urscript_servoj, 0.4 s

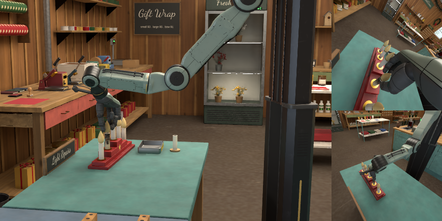R joints 13 35 62 -35 -110 107, 612 -244 159, 0 0 -100, -62 -79 0, 31, tips 19 31 149, 31 81 150, 8 81 150, -14 49 79. Torso joints 824. Camera 703 1741 567, -17 -97 -17, -98 17 0
servoj([0.2245, 0.6101, 1.0763, -0.6182, -1.9239, 1.8619])
rq_move(187)
set_thumb([0.019, 0.031, 0.149])
set_index([0.031, 0.081, 0.150])
set_middle([0.008, 0.081, 0.150])
set_ring([-0.014, 0.049, 0.079])
set_torso([0.824])

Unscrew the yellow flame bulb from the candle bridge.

servoj([0.2251, 0.6101, 1.0788, -0.6182, -1.9239, 1.8557])
rq_move(209)
set_thumb([0.019, 0.037, 0.149])
set_index([0.031, 0.076, 0.150])
set_middle([0.008, 0.076, 0.150])
